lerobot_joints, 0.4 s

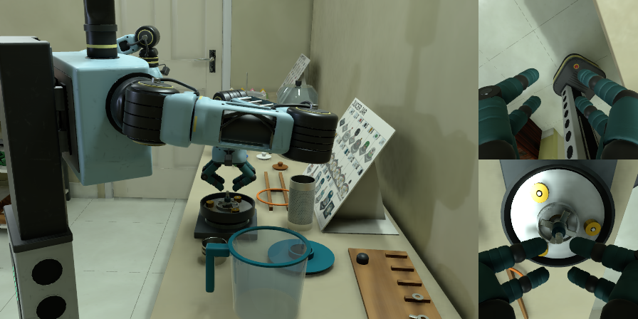R joints 82 33 -90 126 -100 87 123, 331 -42 90, 2 6 -100, -86 50 1, 20, tips 19 -18 109, 19 18 109, -19 18 109, -19 -18 109. L joints 121 106 -98 134 -80 112 -32, 289 392 215, 0 0 -100, 47 -88 0, 42, tips 18 29 131, 19 -29 131, -19 -29 131, -19 29 131. Torso joints 678. Base. Camera -199 -992 521, 48 82 -31, 87 -50 2
{"right_j1.pos": 82.0, "right_j2.pos": 33.1, "right_j3.pos": -90.1, "right_j4.pos": 126.3, "right_j5.pos": -99.7, "right_j6.pos": 86.8, "right_j7.pos": 123.4, "right_grip.pos": 18, "right_thumb_x.pos": 18.5, "right_thumb_y.pos": -17.7, "right_thumb_z.pos": 108.6, "right_index_x.pos": 18.6, "right_index_y.pos": 18.1, "right_index_z.pos": 108.8, "right_middle_x.pos": -18.6, "right_middle_y.pos": 17.5, "right_middle_z.pos": 108.7, "right_ring_x.pos": -18.6, "right_ring_y.pos": -17.5, "right_ring_z.pos": 108.9, "left_j1.pos": 121.5, "left_j2.pos": 106.2, "left_j3.pos": -97.8, "left_j4.pos": 133.7, "left_j5.pos": -80.2, "left_j6.pos": 111.8, "left_j7.pos": -31.8, "left_grip.pos": 37, "left_thumb_x.pos": 18.4, "left_thumb_y.pos": 29.1, "left_thumb_z.pos": 131.1, "left_index_x.pos": 18.6, "left_index_y.pos": -29.0, "left_index_z.pos": 131.3, "left_middle_x.pos": -18.6, "left_middle_y.pos": -29.4, "left_middle_z.pos": 130.9, "left_ring_x.pos": -18.6, "left_ring_y.pos": 29.0, "left_ring_z.pos": 131.3, "t1.pos": 678.3, "forward.pos": 0.0, "left.pos": 0.0, "turn_left.pos": 0.0}

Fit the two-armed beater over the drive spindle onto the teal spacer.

{"right_j1.pos": 83.5, "right_j2.pos": 43.2, "right_j3.pos": -86.6, "right_j4.pos": 130.5, "right_j5.pos": -96.2, "right_j6.pos": 88.8, "right_j7.pos": 127.0, "right_grip.pos": 19, "right_thumb_x.pos": 18.5, "right_thumb_y.pos": -18.1, "right_thumb_z.pos": 108.3, "right_index_x.pos": 18.6, "right_index_y.pos": 19.0, "right_index_z.pos": 108.8, "right_middle_x.pos": -18.6, "right_middle_y.pos": 18.3, "right_middle_z.pos": 108.6, "right_ring_x.pos": -18.6, "right_ring_y.pos": -18.3, "right_ring_z.pos": 108.8, "left_j1.pos": 121.5, "left_j2.pos": 106.2, "left_j3.pos": -97.7, "left_j4.pos": 133.8, "left_j5.pos": -80.1, "left_j6.pos": 111.8, "left_j7.pos": -31.6, "left_grip.pos": 38, "left_thumb_x.pos": 18.4, "left_thumb_y.pos": 29.1, "left_thumb_z.pos": 131.2, "left_index_x.pos": 18.6, "left_index_y.pos": -29.2, "left_index_z.pos": 131.5, "left_middle_x.pos": -18.6, "left_middle_y.pos": -30.0, "left_middle_z.pos": 131.3, "left_ring_x.pos": -18.6, "left_ring_y.pos": 29.0, "left_ring_z.pos": 131.3, "t1.pos": 678.3, "forward.pos": 0.1, "left.pos": -0.1, "turn_left.pos": 0.0}
